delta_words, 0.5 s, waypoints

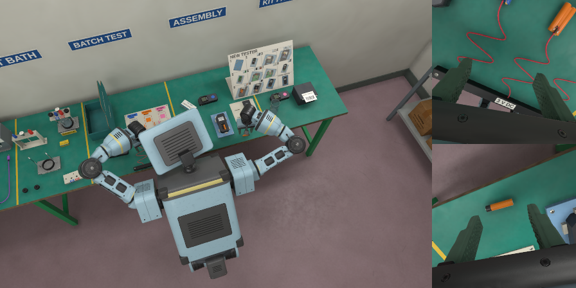R 154 1677 946, 0 100 -1, -99 0 -14, 60. L -436 1649 836, -2 100 3, 84 0 54, 80. Base. Camera 1733, -1 89 46, 100 1 0

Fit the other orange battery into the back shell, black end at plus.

R right 8 down 37 away 1 ccw 4 L right 0 tipaway 0 open 1 B500500500
